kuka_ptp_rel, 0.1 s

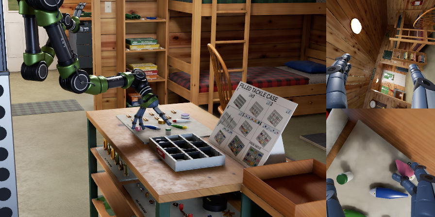R joints -23 14 76 -49 -86 -114, 538 -151 36, -11 -28 -95, -69 71 -13, 126, tips 0 -104 126, 12 75 146, -12 33 146. L joints 48 -6 143 0 -70 0, 410 588 478, 64 71 29, 19 22 -96, 126, tips 0 75 145, 12 -74 147, -12 -74 147. Torso joints 731. Base. Camera -191 -2226 718, 35 90 -26, 93 -36 1

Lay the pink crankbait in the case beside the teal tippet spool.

R: PTP_REL {A1 0.06, A2 0.01, A3 -0.04, A4 0.00, A5 0.07, A6 -0.01}
